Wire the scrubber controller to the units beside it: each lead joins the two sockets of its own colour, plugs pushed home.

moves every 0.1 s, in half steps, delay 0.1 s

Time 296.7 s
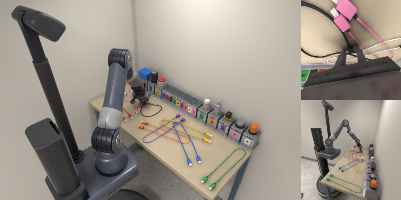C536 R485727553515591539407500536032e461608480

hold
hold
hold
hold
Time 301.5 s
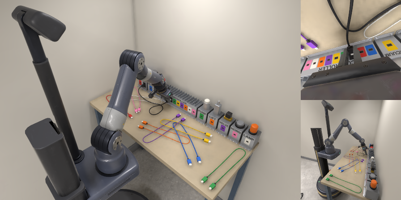C536 R526718544532590529432501573017e476608474

R508498506
R509498508
R512498511
R515498514
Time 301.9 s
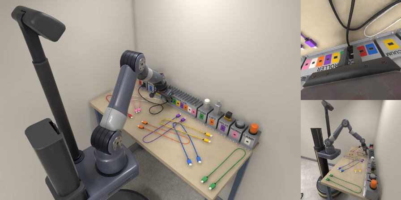C536 R527718545531591528432501573017e477610475

R517498517
R517498517
R512498511
R505498506
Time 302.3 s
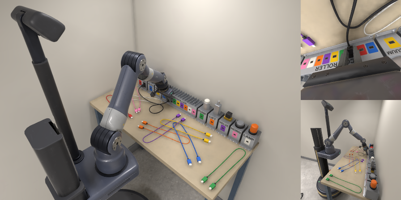C536 R528718546531591527432501573017e477611475

R500498500
R499498498
R497498497
hold
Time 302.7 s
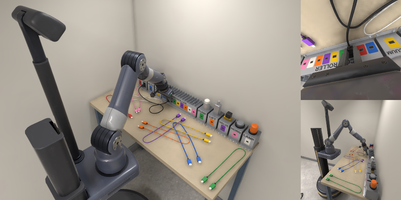C536 R528718546531591529432501573017e477610475

R497498497
hold
hold
R497498497500500500510
R497498497500500500506
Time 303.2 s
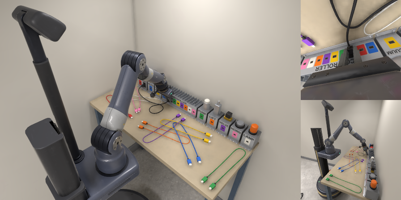C536 R528718546532590529432501573017e477610475

hold
hold
R498492494
R493480492
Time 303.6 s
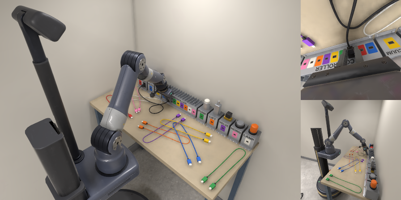C536 R527718546532590529432501573023e476609475

R496468477
R502460453501502502500
R516468425501504502509
R533486402498506501500
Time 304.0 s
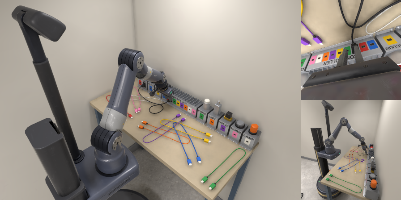C536 R528711537532590529433500574025e475603467

R542504397498506501500
R540512406500506500500
R530512425500506500500
R520508453
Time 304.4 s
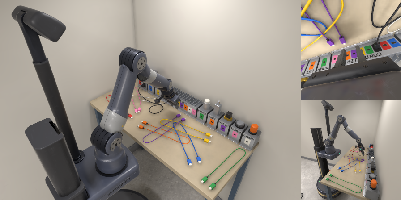C536 R536713517533591527436500577032e478599458

R510504475
R504502489
hold
hold
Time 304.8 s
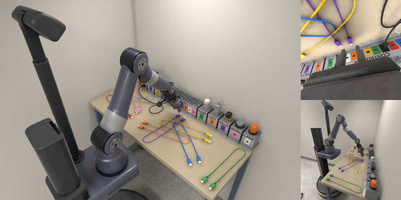C536 R538714514533591527436500577032e479599457

hold
R503508500
R505522503
R510540505
R511548506
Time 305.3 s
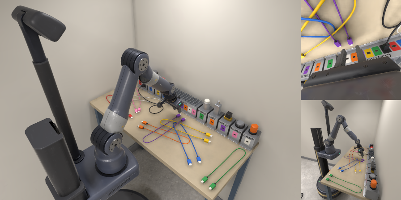C536 R539717515533591527436500577032e482602460

R508546503
R503534500
R499522498
R499514498
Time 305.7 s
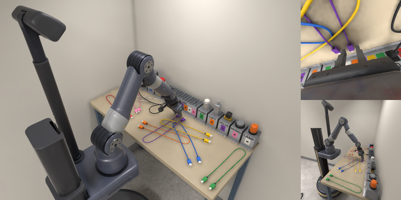C536 R540726515533591527436500577032e486606464

hold
hold
hold
R500498497500500500468
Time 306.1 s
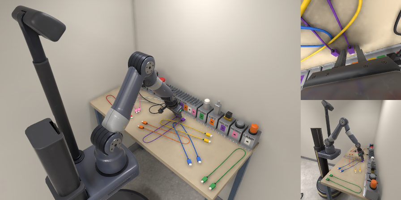C536 R540728516533591527436500577032e486607464

hold
hold
hold
hold
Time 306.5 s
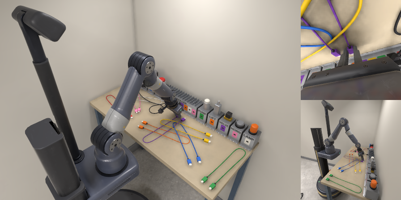C536 R540728515533591526436500577017e486607464

hold
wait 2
R499488498
R499474498
R500452500
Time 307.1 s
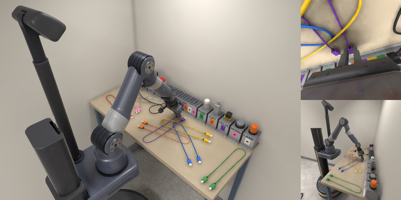C536 R540725515533591527436500577017e485606463

R498436504
R492440521500494500500
R485458537500490500500
R493488538500492500500
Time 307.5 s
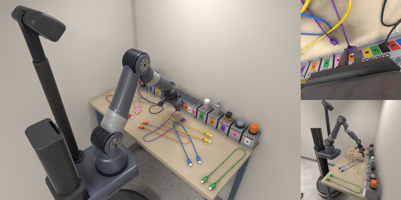C536 R538714520532591528433501575017e480601460

R504516526500496500500
R510526515
R508522509
R505512503
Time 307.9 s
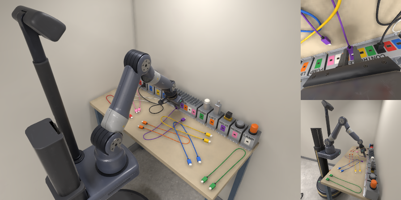C536 R540718524531591528432501573017e483605464

hold
hold
hold
hold
R504498502501498502500
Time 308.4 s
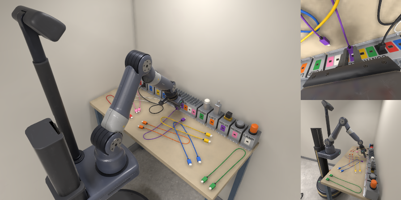C536 R540719525531591528432501573017e483605464

R508500503
R510500505
R508498506
R507498505
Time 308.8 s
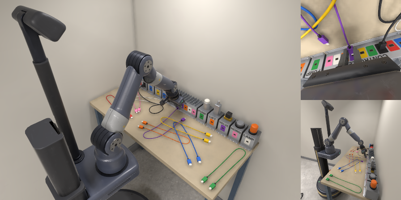C536 R542719526530591529431500573017e484606465

R507500505
R508498506
R508498506
R509498508502500499500
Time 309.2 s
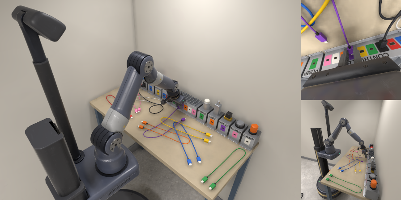C536 R543719527530591529431500573017e485607466

R512498511
R513498512
R519498515
hold
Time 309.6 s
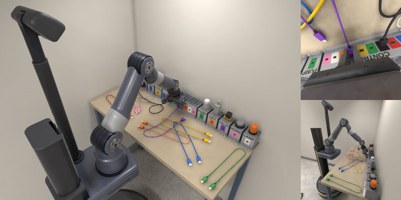C536 R545719529530591528431500573017e486608466

hold
R507498505
R502498499
R497498497
R496498495
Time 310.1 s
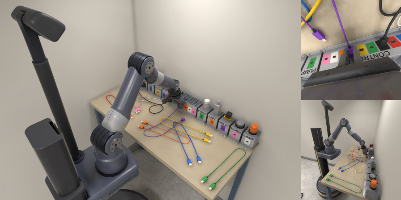C536 R545719529530591529431500573017e486608466

hold
hold
hold
R499498496500500500510
R499498496500500500506
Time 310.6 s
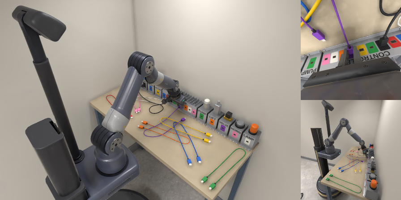C536 R545719529531590529432500573017e486608466

hold
R497498497
R497494497
R495486494
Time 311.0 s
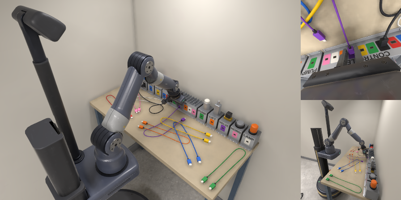C536 R544719528531591529432500573023e485608466

R491476484
R489466470
R494470444500498500509
R502484421500496500500
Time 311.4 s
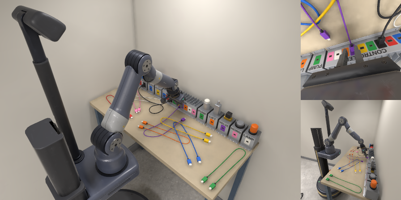C536 R543713522531590530431500572027e482602460

R506500413
R508506421498496501500
R507506441
R504504462
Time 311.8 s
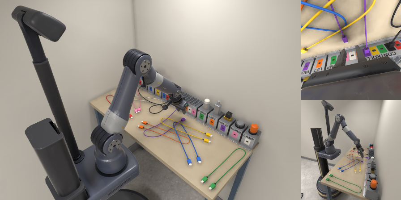C536 R544714506530591530429500570032e483599452

R501502480
R501500492
hold
hold
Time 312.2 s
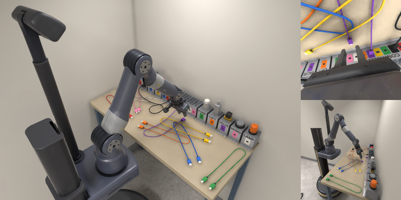C536 R544714503530591530429500570032e483598451

R503508500497502503500
R504520502494504508500
R508536503488506513500
R510544505483508514500
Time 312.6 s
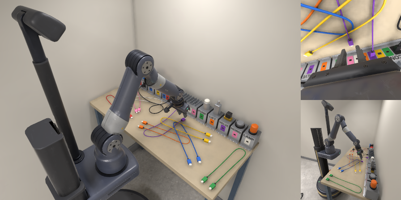C536 R546718504525594525431500572032e487601454

R505544503488504511500
R501536502
R500526497
R499514498
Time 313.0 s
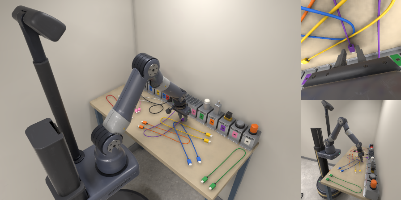C536 R547727505521596519432500574032e491607459

R499506498
hold
hold
R499498498500500500468
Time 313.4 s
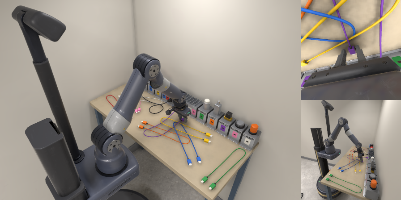C536 R546728505521596519432500574032e492607459

hold
hold
hold
hold
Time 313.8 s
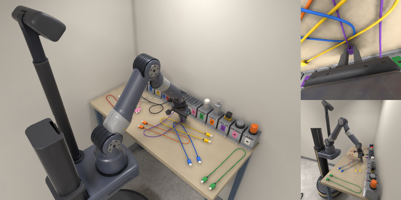C536 R546728505521596519432500574017e492607459

hold
R500488497
R500474497
R502452496
R506436489
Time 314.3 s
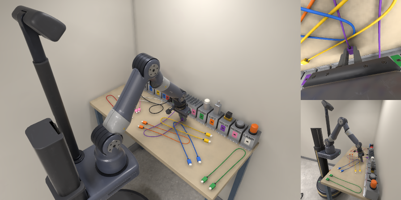C536 R547724504521596519432500574017e490605457

R524434466503500497500
R542444439505500496500
R558460420505500496500
R568472411506500495500
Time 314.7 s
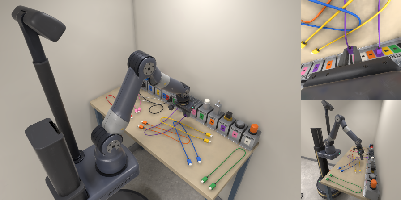C536 R553711495523595521432500573017e488599447

R575486410506500495500
R582494415505500493500
R587504426505500493500
R591512437505500493500
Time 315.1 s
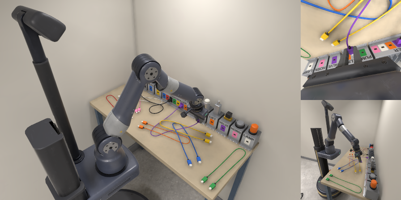C536 R570709477527593525432500573017e495601438

R591520452505500493500
R581524469505500493500
R558528487
R534528499
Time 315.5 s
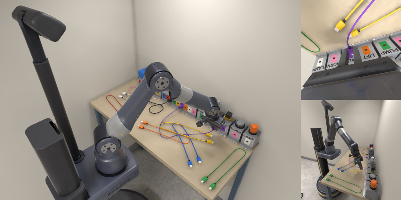C536 R588713468530591529432500573017e507610435

R519526507502500499500
R511520506
R503512503
hold
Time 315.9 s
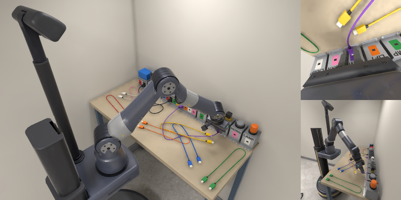C536 R592719469531591529432500573017e510614436

hold
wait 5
R498498501
hold
hold
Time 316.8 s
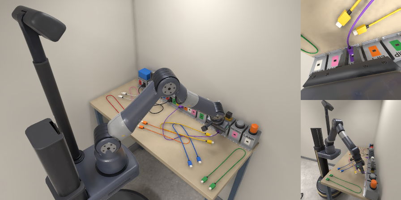C536 R592719469531591529432500573017e510614437

hold
R500498500
R503498503497500500500
R505498506
R507498508
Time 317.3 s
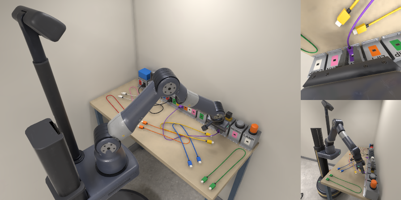C536 R593719470531591528432501573017e510614437

R505498506
R505498506
R505498506
R508498506
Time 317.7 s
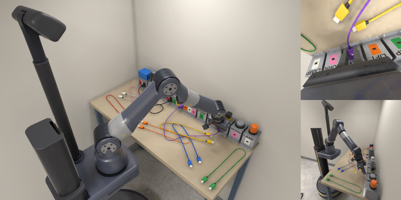C536 R595719471531591528432501573017e511615438

R509498511
R511498512
R513498515
R517498517
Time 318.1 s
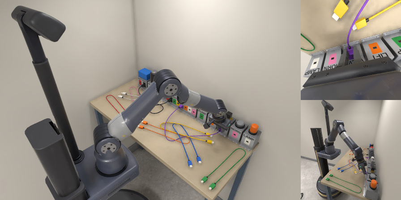C536 R596719472530591527432500573017e512617439

R513498515
R511498512
R505498506
R501498502
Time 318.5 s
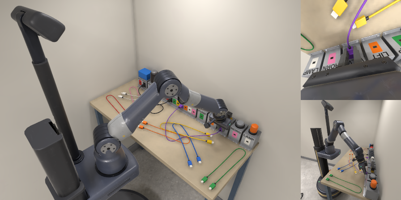C536 R596719473530592527432500573017e513617439

R497498500
R496498498
hold
hold
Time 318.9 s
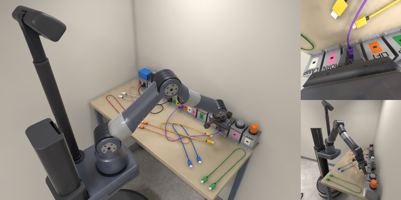C536 R596719473531591528432501573017e512616439

hold
R496498498500500500510
R496498498500500500506
hold
hold
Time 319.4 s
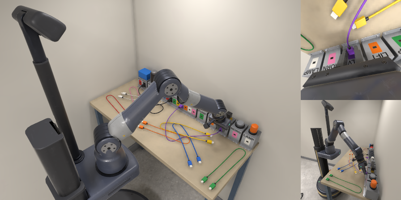C536 R596719473531591528432501573023e512616439

R497492497
R495482494
R487470488500506500500
R476464479500516500500
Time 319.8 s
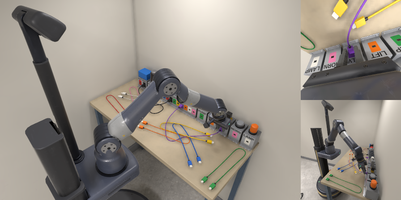C536 R595716471531591527433501574023e510614438

R467464471500530500509
R457472460500546500500
R452482457500556500500
R451488456502560499500
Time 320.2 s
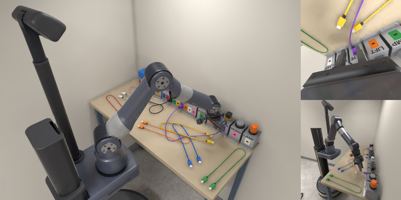C536 R586710464538591517459500591032e501605436

R453492459502560499500
R460494463500560500500
R461496465500560500500
R460498463500560500500
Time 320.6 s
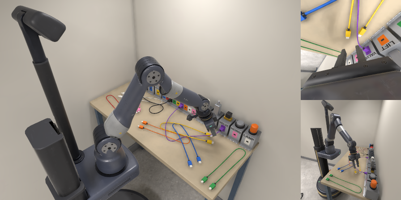C536 R577709456542591499502500600032e493600436

R457498463500562500500
R454500460500562500500
R450502458500562500500
R449504457500560500500
